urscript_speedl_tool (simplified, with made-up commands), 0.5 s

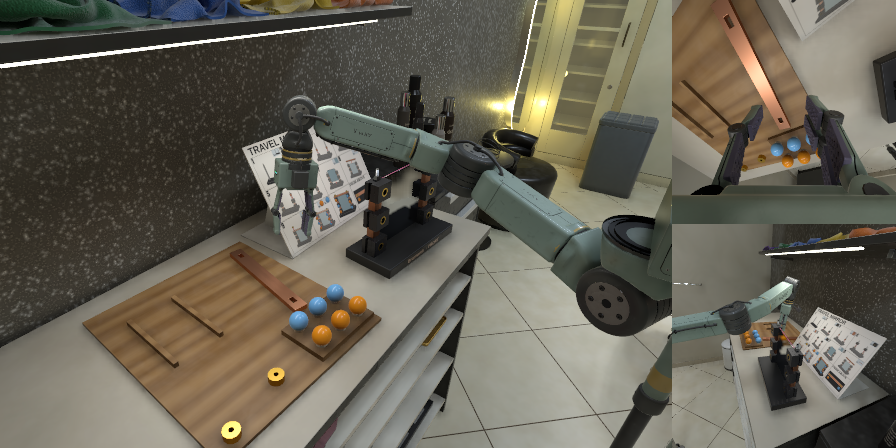R -93 482 823, -9 98 -17, 94 14 30, 54. Base. Camera 625, 1 50 87, 100 -1 0

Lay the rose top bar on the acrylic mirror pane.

speedl(in_tool([0.009, -0.097, 0.065, -0.25, 0.15, -0.60]), a=5)
rq_move(140)
set_base([0.000, 0.000, 0.000])
